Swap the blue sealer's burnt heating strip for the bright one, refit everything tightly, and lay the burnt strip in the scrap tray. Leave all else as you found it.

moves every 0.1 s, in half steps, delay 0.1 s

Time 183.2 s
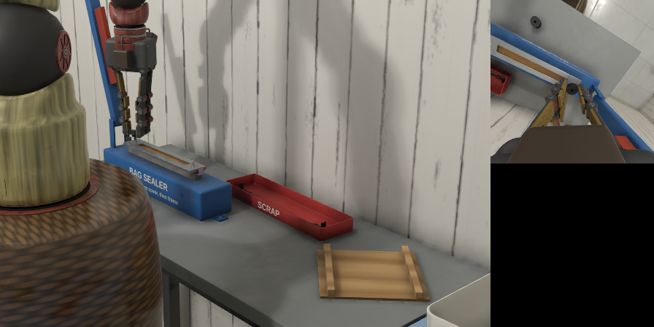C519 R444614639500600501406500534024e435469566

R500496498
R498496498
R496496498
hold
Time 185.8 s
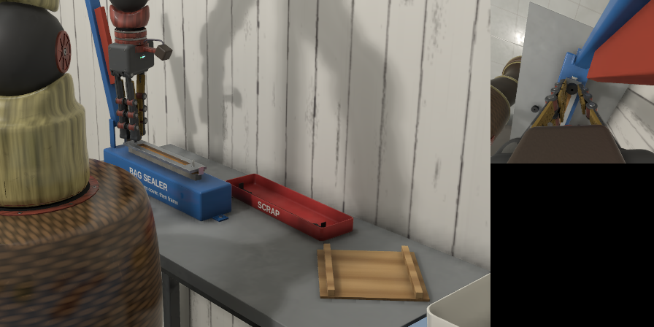C519 R444615639500600500555500583024e435470566

R500496498500610500500
R498496498502610500500
R498496498502610500500
R498496498502610498500
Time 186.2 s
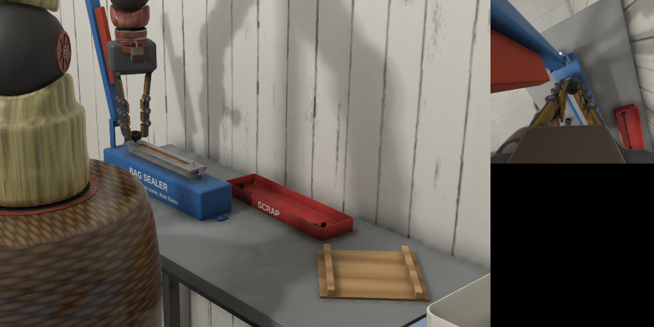C519 R444615638500600500598500522024e435470566

R500496496500610500500
R498496498500608500500
R500496498500608500500
R498498498500610500500
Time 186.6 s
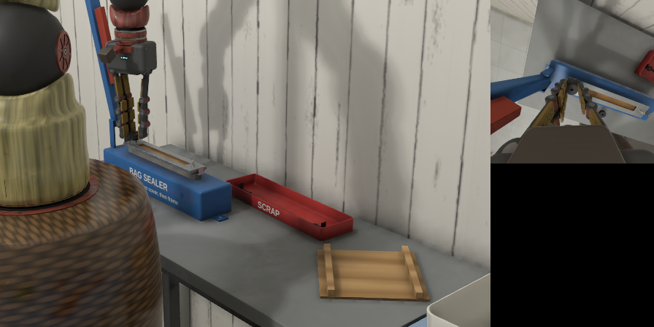C519 R444615639500600500585500448024e435470566

R498496498502610500500
R498496498502610500510
R498496498502610500500
R498496498500596500500
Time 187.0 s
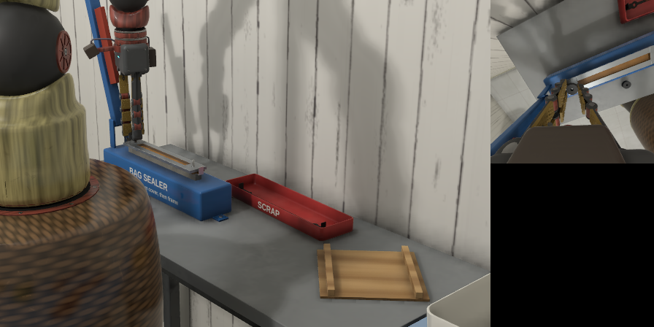C519 R444615638500600500525500403024e435470566

R498496498500524500500
R500496500500444500500
R500496498500398500500
R500496496500388500500
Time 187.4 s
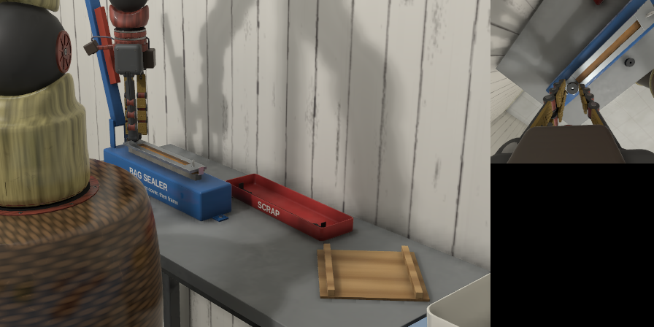C519 R444615639500600500505500400033e435470566

R500496496500388500500
R500496496500388500500
R500496498500388500500
R500498498500388500500
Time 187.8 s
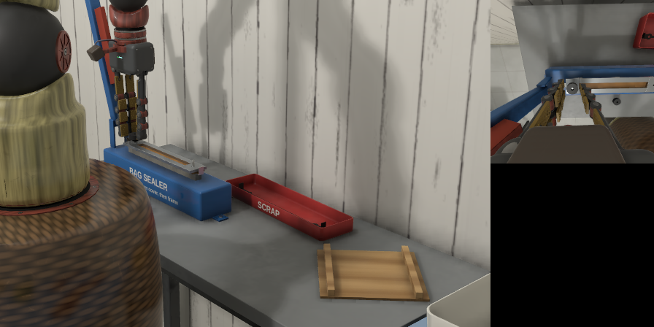C519 R444615639500600500580500440034e435470566

R500498498500388500500
R500496496500388500500
R498496496500388500500
R498496498500388500500
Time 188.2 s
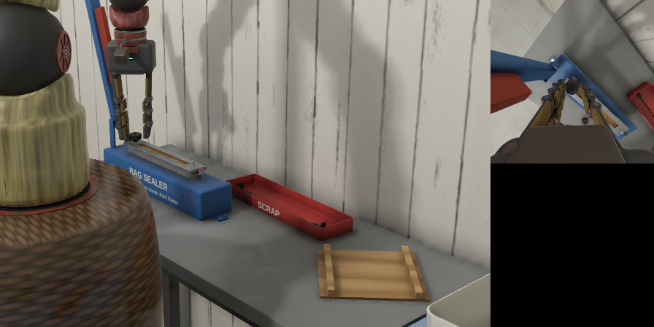C519 R444615639500600500600500504034e435470566

R498496498500388500500
R500496498500388500500
R500496496500388500500
R500496496500388500500
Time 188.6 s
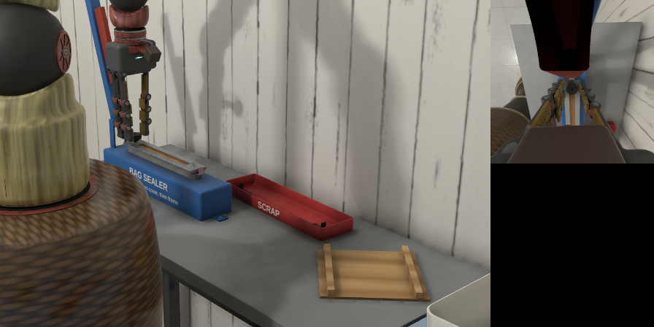C519 R444615639500600500568500573034e435469566

R500496498500388500500
R500496498500388500487
R498498498500388500500
R498496498500396500500
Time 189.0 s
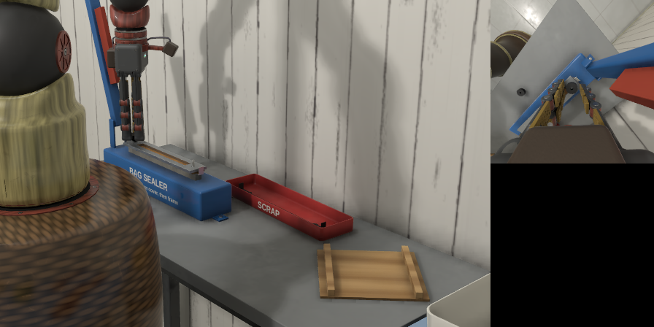C519 R444615639500600500486500599034e435470566

R498496496500432500500
R500496496500472500500
hold
hold
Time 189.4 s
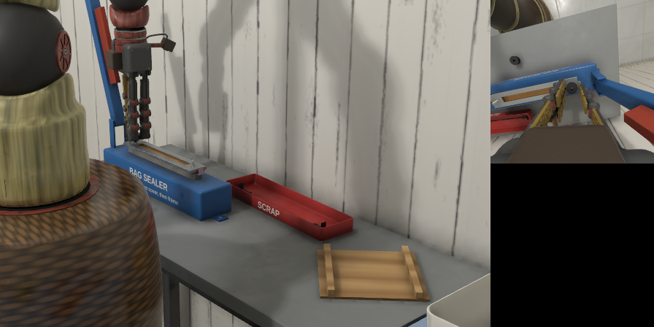C519 R444615639500600500449500586027e435470566

hold
hold
R500496498500500500495
hold
hold
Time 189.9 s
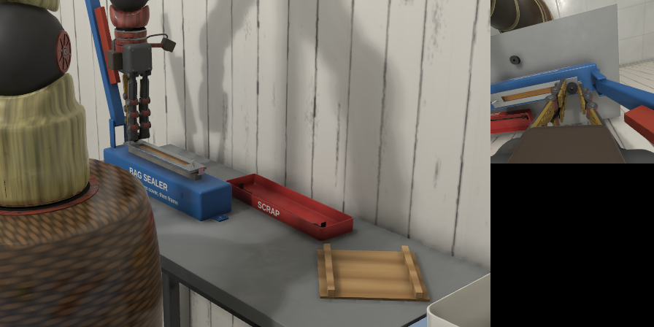C519 R444615639500600500449500586024e435470566

R500496498500544500500
R500496498500586500500
R500496498502610498500
R500496498500612498500
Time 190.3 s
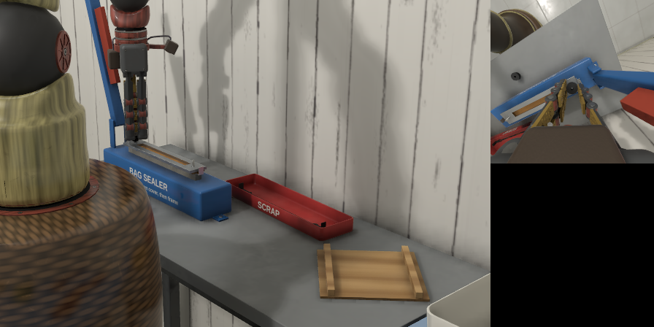C519 R444615639500600500484500599024e435470566

R500496498500612500500
R500496498502612500500
R500496498502612500500
R498496498500612500500
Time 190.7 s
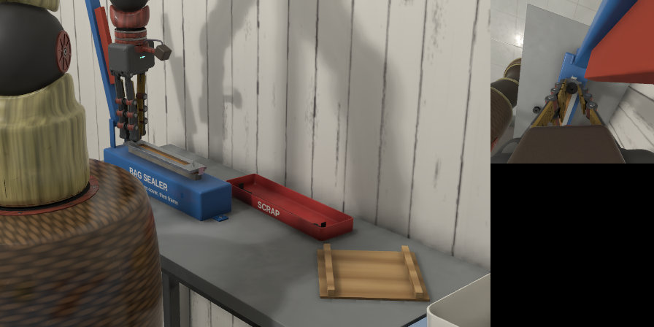C519 R444615639500600500558500581024e435470566

R498496498500612500500
R498496498500612498500
R500496498502612500500
R500496498502612500500
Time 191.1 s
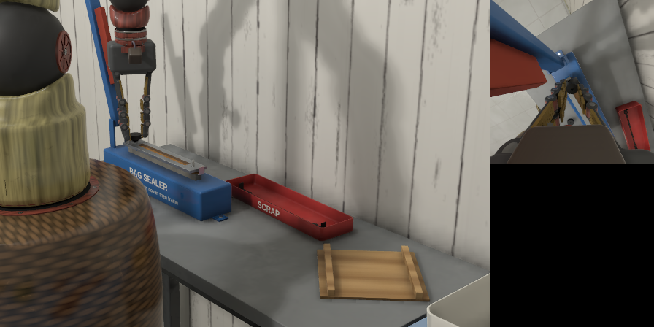C519 R444615638500600499599500516024e435470566

R500496498502612500500
R500496500500612500500
R500496500500612500500
R500496500502612498500
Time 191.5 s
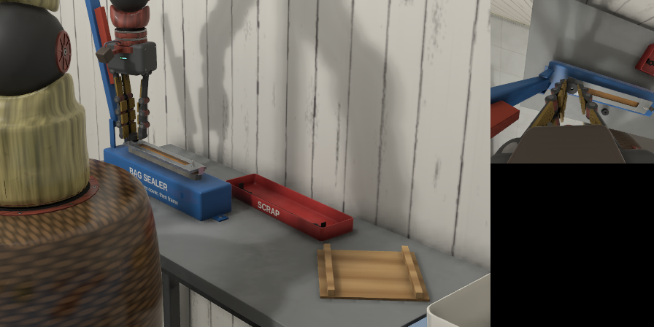C519 R444615638499600499575500434024e435470566

R500496500502612498500
R500496500502612498510
R500496500502612500500
R500496500502598500500
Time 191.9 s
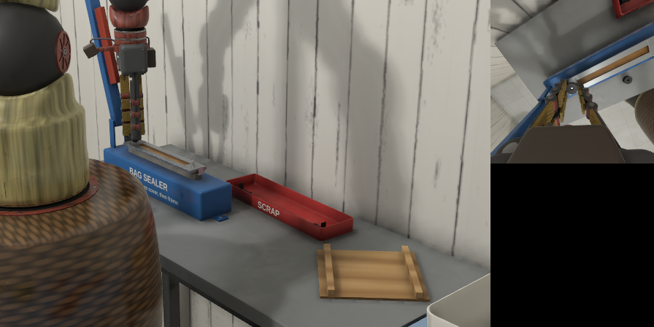C519 R444615638500600500517500401024e435470566

R500496500500526500500
R500496498500444500500
R498498496500398500500
R498496496502388500500
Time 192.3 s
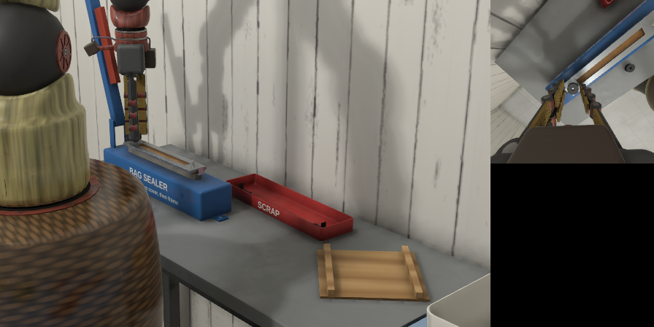C519 R444615639500600500514500401034e435470566

R498496496500388500500
R500496496500388500500
R500498498500388500500
R500496498500388500500
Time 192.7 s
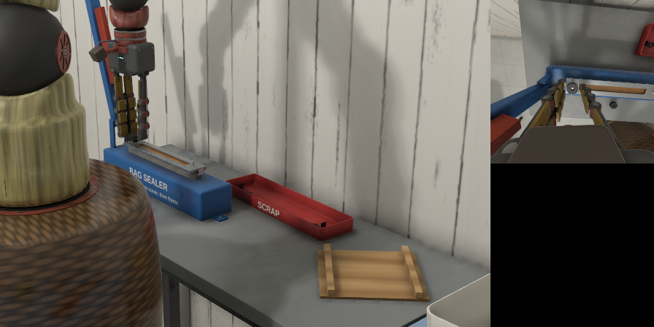C519 R444615639500600500580500440034e435470566

R500496496500388500500
R500496496500388500500
R500496496500388500500
R500496498500388500500
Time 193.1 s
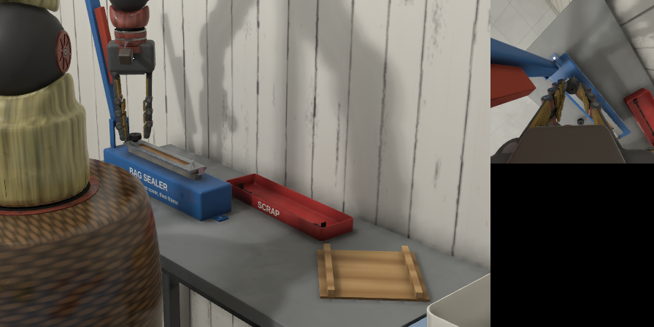C519 R444615639500600500599500514034e435470566

R498496498500388500500
R498498498500388500500
R498496498500388500500
R500496498500388500500
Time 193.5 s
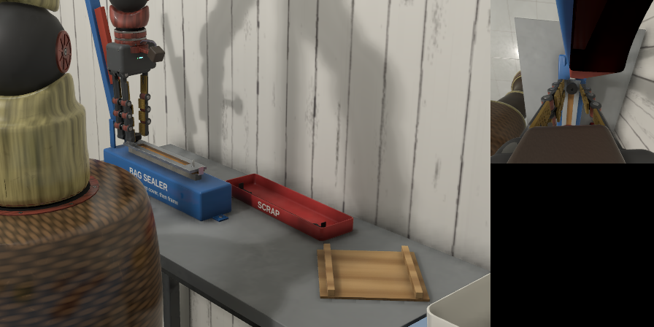C519 R444615639500600500552500585034e435470566

R500496498500388500500
R500496496500388500487
R500496496500388500500
R500496496500396500500
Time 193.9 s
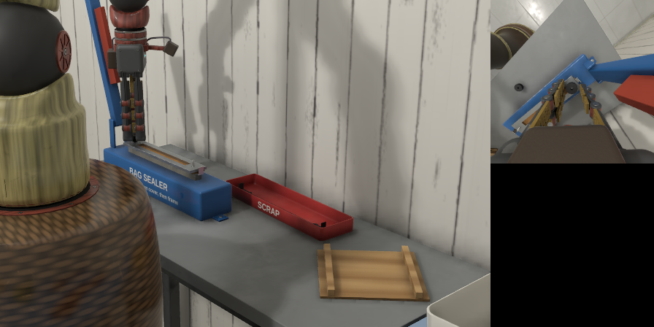C519 R444615639500600500477500597033e435470566

R498498498500432500500
R498496498500472500500
hold
hold
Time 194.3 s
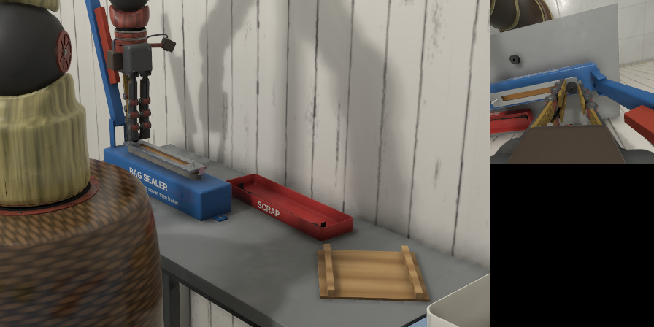C519 R444615639500600500448500586024e435470566

R498496496500500500495
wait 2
R498496496500544500500
R498496496500588500500
R498496496500612500500
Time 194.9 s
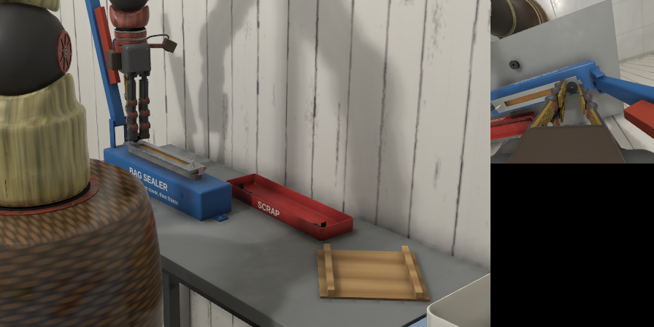C519 R444615639500600500465500594024e435470566

R498496496500614500500
R498496498500614500500
R498496498500614500500
R498496498502614500500
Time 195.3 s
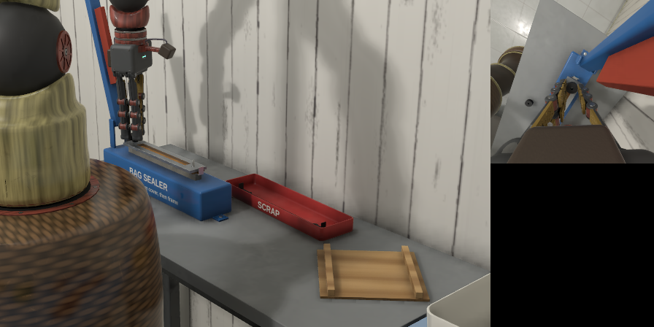C519 R444615639500600500541500591024e435470566

R498496498502614500500
R498496500502612500500
R498496500502612500500
R498496500502614500500
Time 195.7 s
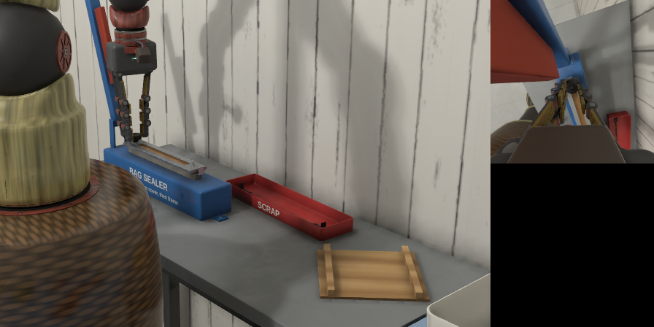C519 R444615638500600500593500536024e435470566

R498496500502614500500
R498496500502614500500
R500496500502614500500
R500496500502614500500
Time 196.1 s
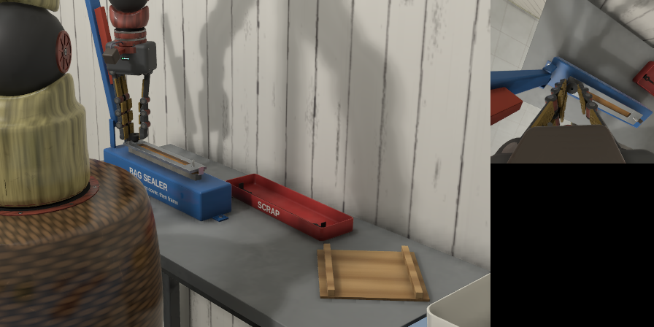C519 R444615638500600500592500460024e435470566

R500496500502614500500
R500496500502614500500
R500496500502614500510
R500496500500614498500
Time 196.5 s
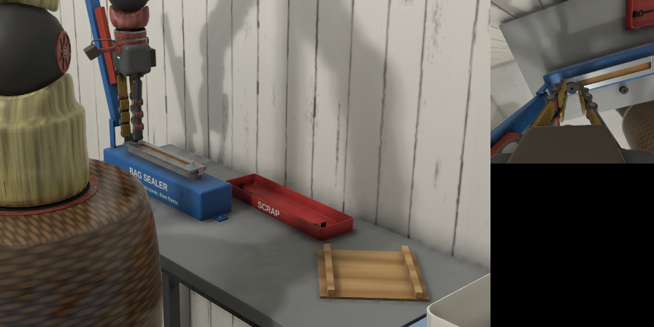C519 R444615638500600500536500407024e435470566

R502496500500600498500
R502496500502528500500
R500496498502446500500
R498496496500398500500
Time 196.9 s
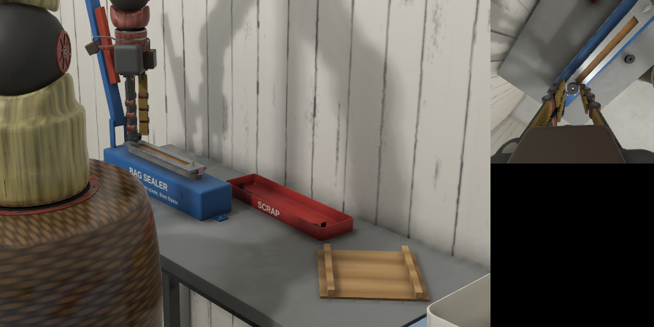C519 R444615639500600500496500400034e435470566

R498496496500388500500
R500498498500388500500
R500498498500388500500
R500496498500388500500
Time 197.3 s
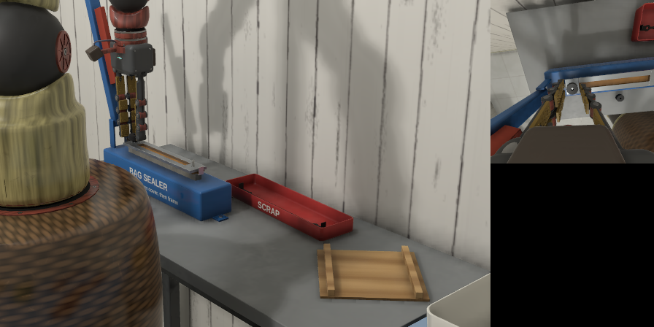C519 R444616639500600500567500425034e435470566

R498496498500388500500
R500496496500388500500
R500496496500388500500
R500496498500388500500
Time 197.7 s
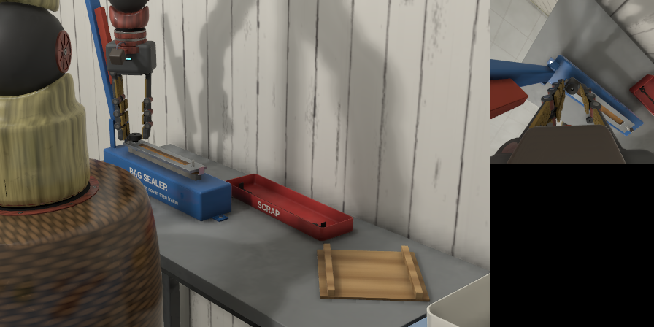C519 R444616639500600500600500494034e435470566

R498496498500388500500
R498496498500388500500
R500496498500388500500
R500496498500388500500
